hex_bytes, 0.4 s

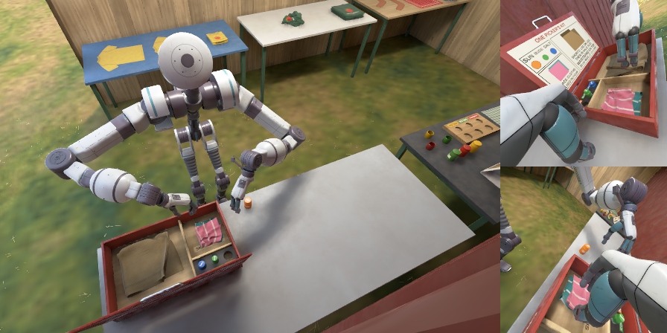R -332 1188 640, 2 99 -12, 93 2 37, 39, tips 21 29 153, 30 88 155, 6 88 154. L -55 1179 690, -2 100 -9, 34 9 93, 56, tips 21 -20 153, 30 -96 154, 6 -96 154. Base. Camera 1369, 0 78 62, 100 0 0

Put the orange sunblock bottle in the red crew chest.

800800800800800800AC68008008008008008008008008007ACADF92984B7EA6737227FF82F8008007CF8008007CE800800800800
